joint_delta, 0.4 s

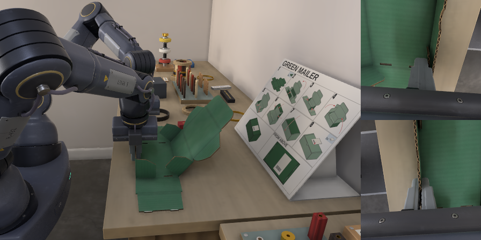R joints 19 34 55 113 -39 56 -32, 380 -42 38, 1 26 -97, 100 -1 0, 3. L joints 12 37 54 106 -48 73 -27, 399 69 47, 0 0 -100, -100 1 0, 0. Torso joints 393. Base. Camera 372 -760 445, 16 91 -39, 99 -16 4

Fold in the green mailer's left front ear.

R500507496502495496498497 L496479516451536552465538 B500500500
